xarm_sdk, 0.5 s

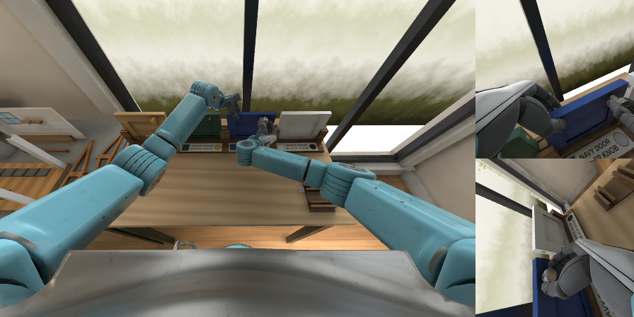R 613 -117 161, 100 1 0, 1 -80 -60, 29, tips 15 24 125, 24 69 125, 7 68 125. L 648 4 171, 0 -42 -91, -100 -1 0, 13, tips 16 -32 124, 25 -60 125, 7 -60 125. Base. Head 0 56. Camera 114 0 631, 56 0 -83, 0 -100 0
right.set_servo_cartesian([612.9, -117.0, 161.1, -90.1, -52.9, -89.1])
right.set_gripper_position(259)
right.move_thumb(14.9, 24.2, 124.6)
right.move_index(24.2, 68.6, 125.3)
right.move_middle(6.7, 68.3, 125.1)
left.set_servo_cartesian([648.2, 3.7, 171.4, 179.8, -25.1, -89.3])
left.set_gripper_position(115)
left.move_thumb(15.5, -32.2, 123.7)
left.move_index(24.7, -60.1, 125.0)
left.move_middle(6.7, -60.3, 125.1)
base.move(0.0, 0.0, 0.0)
head.move(0.0, 56.0)

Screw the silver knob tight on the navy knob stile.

right.set_servo_cartesian([612.9, -116.4, 162.1, 89.2, -81.3, -268.7])
right.set_gripper_position(53)
right.move_thumb(15.0, 32.0, 124.7)
right.move_index(24.2, 60.6, 125.3)
right.move_middle(6.7, 63.9, 125.2)
left.set_servo_cartesian([648.1, 3.5, 169.8, 179.8, -25.0, -89.4])
left.set_gripper_position(0)
left.move_thumb(18.4, -58.9, 112.5)
left.move_index(21.8, -46.0, 119.7)
left.move_middle(5.6, -47.4, 119.2)
base.move(0.0, 0.1, 0.0)
